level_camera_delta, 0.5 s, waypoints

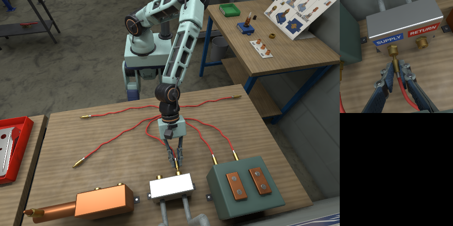R 15 665 229, 11 82 -56, -98 0 -19, 15. Base. Camera 1592, -1 82 57, 100 2 0

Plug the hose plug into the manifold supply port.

R502500487499500499485 B500500500
